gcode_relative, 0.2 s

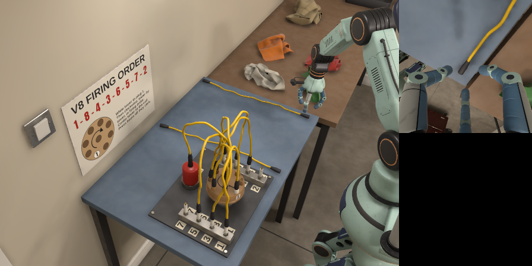R 351 -372 880, 0 9 -100, 4 -100 -9, 57, tips 0 -36 146, 32 18 146, -32 18 146. Base. Camera 113 960 1904, 37 -63 -69, -86 -52 1

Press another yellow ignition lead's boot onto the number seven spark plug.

G91 G1 X0.1 Y0.0 Z-0.3 A0.0 B0.0 C0.0 S56.9
